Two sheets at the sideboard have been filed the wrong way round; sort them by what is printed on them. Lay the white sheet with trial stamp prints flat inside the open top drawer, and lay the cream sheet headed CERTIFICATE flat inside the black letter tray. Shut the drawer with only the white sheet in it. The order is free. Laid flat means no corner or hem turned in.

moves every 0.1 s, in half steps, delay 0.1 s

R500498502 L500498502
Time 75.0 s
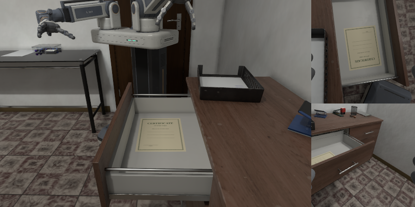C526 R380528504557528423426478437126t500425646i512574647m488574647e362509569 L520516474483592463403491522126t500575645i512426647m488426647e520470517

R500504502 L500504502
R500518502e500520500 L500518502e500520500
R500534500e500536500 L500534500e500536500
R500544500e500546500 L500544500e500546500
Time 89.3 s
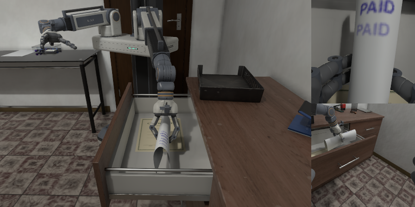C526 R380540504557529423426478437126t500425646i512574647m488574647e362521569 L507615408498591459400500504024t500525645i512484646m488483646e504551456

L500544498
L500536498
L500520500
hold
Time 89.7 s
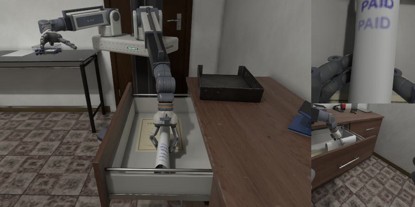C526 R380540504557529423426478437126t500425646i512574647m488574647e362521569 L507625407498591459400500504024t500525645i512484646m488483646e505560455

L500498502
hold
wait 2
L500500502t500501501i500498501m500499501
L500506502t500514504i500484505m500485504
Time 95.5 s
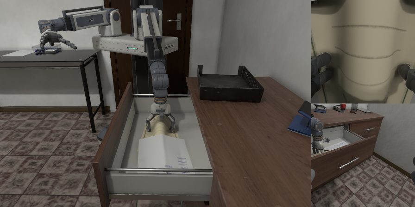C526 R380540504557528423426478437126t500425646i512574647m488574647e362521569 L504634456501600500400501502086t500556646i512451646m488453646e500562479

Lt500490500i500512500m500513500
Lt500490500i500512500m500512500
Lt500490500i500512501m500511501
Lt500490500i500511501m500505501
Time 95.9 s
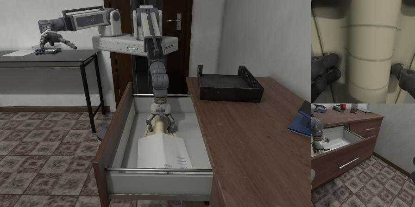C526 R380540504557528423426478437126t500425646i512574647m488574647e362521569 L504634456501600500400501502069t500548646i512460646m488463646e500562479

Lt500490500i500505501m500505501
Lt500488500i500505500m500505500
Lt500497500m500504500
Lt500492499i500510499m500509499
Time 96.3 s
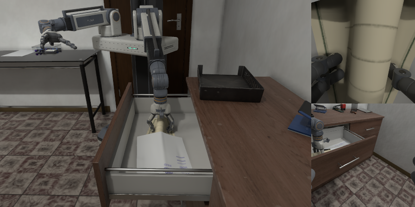C526 R380540504557528423426478437126t500425646i512574647m488574647e362521569 L504634456501600499400501502053t500536646i512465647m488467646e500562479

Lt500486497i500515498m500514498
Lt500485497i500515498m500514498
Lt500486497i500513498m500512498
L501506506m500508499
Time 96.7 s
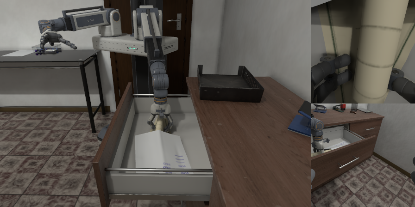C526 R380540504557528423426478437126t500425646i512574647m488574647e362521569 L504634456501600500400501502028t500524643i512478645m488480644e500562479

L500504510t500498500i500504500m500504500
L500502516t500501502i500501502m500501502
L499502520t500503502m500499502
L500500525t500503502
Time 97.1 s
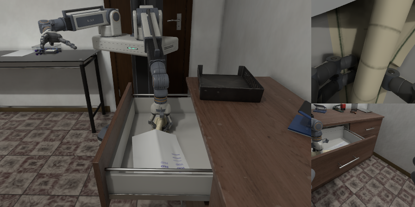C526 R380540504557528423426478437126t500425646i512574647m488574647e362521569 L504634458500600500400500502018t500520643i512484644m488486644e501562480

L502498527
L502496525t500502501i500498501m500499501
L501490523t500502501m500499501
L500484518i500499501m500499501
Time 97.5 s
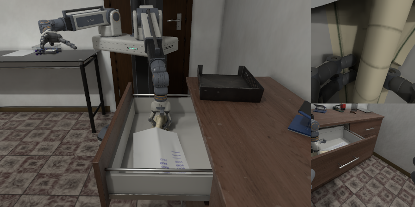C526 R380540504557528423426478437126t500425646i512574647m488574647e362521569 L504634462500600500400500502021t500522644i512483645m488485645e501562485

L500482516
L502482511
L501482504
L500482502
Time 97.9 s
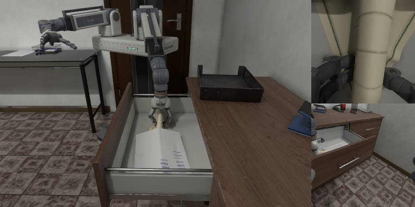C526 R380540504557528423426478437126t500425646i512574647m488574647e362521569 L504631466500600500400500502024t500523645i512482646m488484646e501559488

L500482502
L500484500
L500486500
L500486500
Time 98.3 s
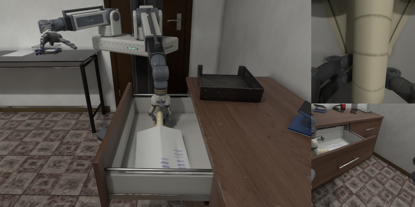C526 R380540504557528423426478437126t500425646i512574647m488574647e362521569 L504627466500600500400500502024t500523645i512482646m488484646e501556488

L500486502
L501488502
L502488500
L500488500
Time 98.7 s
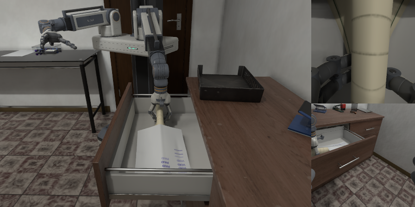C526 R380540504557528423426478437126t500425646i512574647m488574647e362521569 L504625466500600500400500502024t500523645i512482646m488484646e501554489

L500486502
L500476502
L500462502498500500500
L500444502496500501500
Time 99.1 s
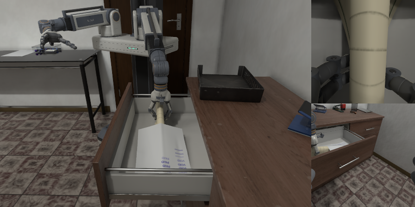C526 R380540504557528423426478437126t500425646i512574647m488574647e362521569 L504621466500600500400500502024t500523645i512482646m488484646e501552489

L500430502494500501500
L501424502494500501500
L501422504494500499500
L501418506494500499500
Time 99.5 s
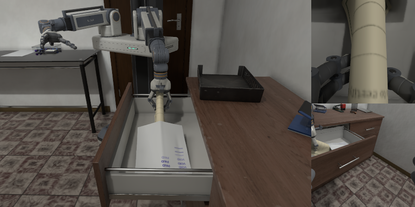C526 R380540504557528423426478437126t500425646i512574647m488574647e362521569 L504607466500600496400500502023t500523645i512482646m488484646e501541492

L500416508494500501500
L500414510494500501500
L501412513494500501500
L501408515496502501500
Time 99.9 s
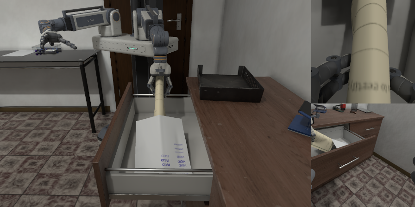C526 R380540504557528423426478437126t500425646i512574647m488574647e362521569 L504589467500600491400500502023t500523645i512482646m488484646e500527497

L502408517496500501500
L502410517494500501500
L500416518494500501500
L499434514
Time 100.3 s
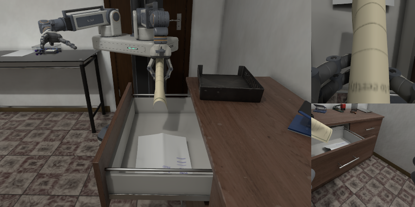C526 R380540504557528423426478437126t500425646i512574647m488574647e362521569 L504573470500599487400500502023t500523645i512482646m488484646e500512503

L500454510498500500500
L501476504
hold
hold
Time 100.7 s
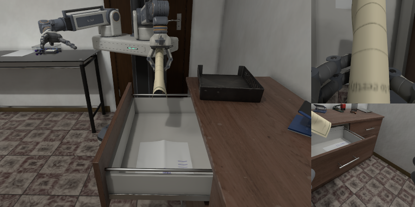C526 R380540504557528423426478437126t500425646i512574647m488574647e362521569 L504562472500599485400500502023t500523645i512482646m488484646e500505506

hold
L500498502
L501494502
L510482500498502500500
L523466499494502501500
L539444499489502502500
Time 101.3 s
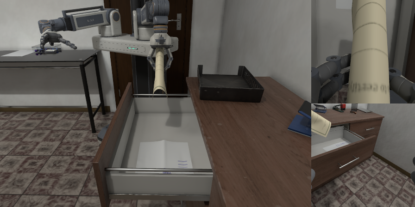C526 R380540504557528423426478437126t500425646i512574647m488574647e362521569 L505561472500599485400500503023t500523645i512482646m488484646e501504506

R502500500 L555426503487502501500
R511510497502496500500 L572422507486504499500
R525522490506492501500 L586430511486504499500
R542540481510488502500 L598446512487504501500
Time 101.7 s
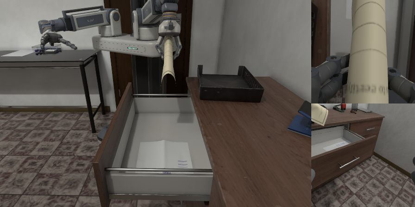C526 R381541503558529424426478436126t500425646i512574647m488574647e362522569 L516548472499597476400500505023t500523645i512482646m488484646e510494510

R555556476514484503500 L604464511489506502500
R565566471517482506500 L608480512492506500500
R567568469517480506500 L610492513492504500500
R570570468517480506500 L613498511492504500500
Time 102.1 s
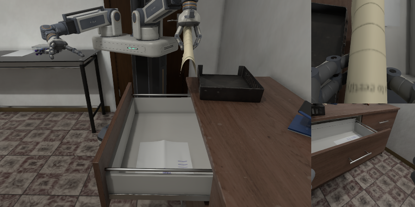C526 R390551499564535432433482428126t500425646i512574647m488574647e367527559 L534540474497595469400499508023t500523645i512482646m488484646e528488514

R570570468517480508500 L613500509492504498500
R570570468517478508500 L611504509492504498500
R567570469517478508500 L605512509494502501500
R567570469516478510500 L593526508494502501500
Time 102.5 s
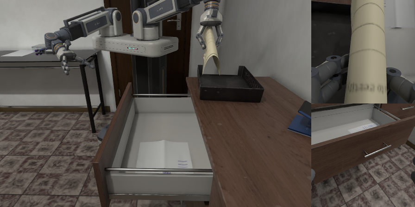C526 R407568491572548449447489416126t500425646i512574647m488574647e374534545 L561540476495593463401500512023t500523645i512482646m488484646e548489517

R569570470516478512500 L578544509494502499500
R571570472514480510500 L556560507496502499500
R572570474512482509500 L536568505
R574570477508486508500 L518570502498500500500
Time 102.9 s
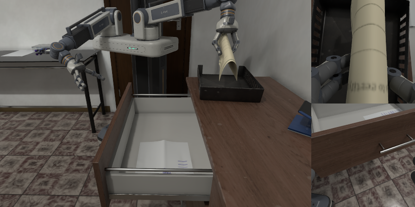C526 R422584485575558467462496408126t500425646i512574647m488574647e384543529 L578549477494592460401499514023t500523645i512482646m488484646e563497518

R573568481506488508500 L508568502
R571566487505492505500 L501566502
R568560492503494503500 L500564502
R552546498 L500556502
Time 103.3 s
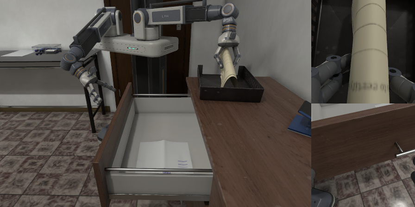C526 R438599481574563477471499404126t500425646i512574647m488574647e397553518 L581565477494591459401500514023t500523645i512482646m488484646e565509519

R535530500 L500542502
R518514502 L498522501
L498506501
hold
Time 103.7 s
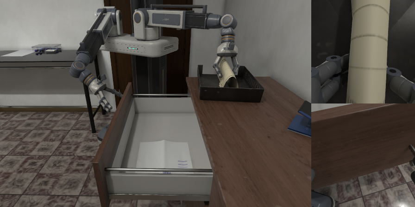C526 R446607480574564478472500404126t500425646i512574647m488574647e404559517 L581574477494591459401500514023t500523645i512482646m488484646e565517519

hold
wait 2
R498496501 L500494502
R498494501
hold
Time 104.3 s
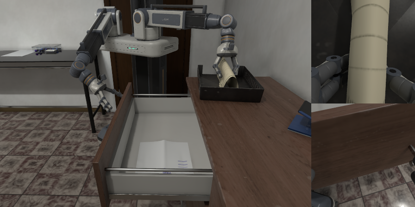C526 R446607480574564478472500404126t500425646i512574647m488574647e404559517 L581574477494591459401500514023t500523645i512482646m488484646e565517519

hold
hold
R512498501 L500502502t500505502i500495502m500495502
R527498500 L500506502t500523505i500475505m500475505
R539498499 L500506502t500541503i500455503m500451503
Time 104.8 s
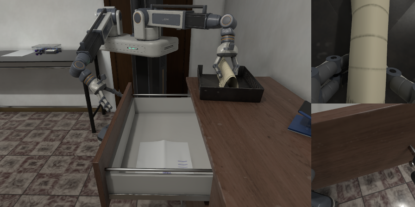C526 R447606480574564478472500404126t500425646i512574647m488574647e404559517 L581574477494591459401500514025t500524645i512481647m488483646e565517519

R546496499 L498504501t500546498i500452498m500449498
R562496501 L498504501t500531496i500465495
R582498500 L500506500
R593498500 Lt500505498
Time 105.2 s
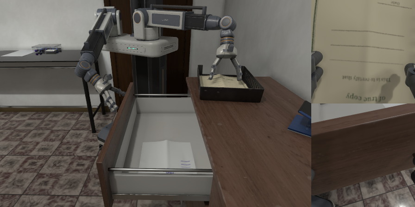C526 R455606480574564479473500404126t500425645i512574647m488574647e411558516 L580576477494591459401500514122t500571647i512433649m488432649e565519519

R595498499 Li500498499
R597498499 L500484502t500501499
R599498500 L500468502
R597498501 L500444502
